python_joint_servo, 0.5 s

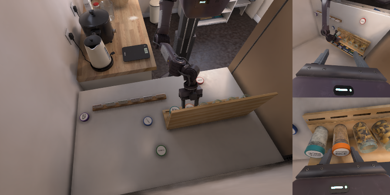R joints 30 12 -10 80 -48 -71 53, 657 -183 145, 49 3 -87, -7 100 0, 59. L joints 151 58 -84 139 -67 34 -152, 330 69 543, 47 -45 -76, -9 83 -54, 80. Torso joints 884. Base. Camera 971 -427 862, -50 1 -87, 10 99 -4
right.servo_j([0.518, 0.209, -0.173, 1.392, -0.837, -1.246, 0.924])
right.gripper.move(0.059)
left.servo_j([2.634, 1.015, -1.473, 2.420, -1.175, 0.599, -2.659])
left.gripper.move(0.080)
torso.move(0.884)
base.move(0.000, 0.000, 0.000)

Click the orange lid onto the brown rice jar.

right.servo_j([0.527, 0.182, -0.141, 1.380, -0.872, -1.288, 0.925])
right.gripper.move(0.048)
left.servo_j([2.636, 1.015, -1.472, 2.417, -1.176, 0.603, -2.659])
torso.move(0.883)
